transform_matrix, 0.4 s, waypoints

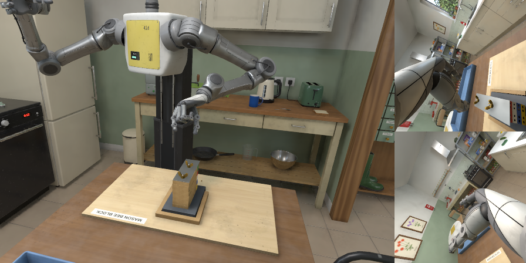R 556 -81 1474, 5 100 -3, 98 -6 -18, 104, tips 9 -10 133, 25 112 135, 7 113 135, -11 113 131. L 323 414 1061, 48 31 -82, -82 48 -29, 43, tips 12 -10 134, 16 -92 136, 7 -47 80, -11 -44 72. Camera 1005 912 1370, -78 -51 -35, -56 83 4
right matrix: 0.184 0.982 0.051 0.556 0.020 -0.056 0.998 -0.081 0.983 -0.183 -0.030 1.474; gripper: 0.104; thumb: 0.009 -0.010 0.133; index: 0.025 0.112 0.135; middle: 0.007 0.113 0.135; ring: -0.011 0.113 0.131
left matrix: -0.304 -0.824 0.478 0.323 -0.817 0.484 0.314 0.414 -0.490 -0.295 -0.821 1.061; gripper: 0.043; thumb: 0.012 -0.010 0.134; index: 0.016 -0.092 0.136; middle: 0.007 -0.047 0.080; ring: -0.011 -0.044 0.072

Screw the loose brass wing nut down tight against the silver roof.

done
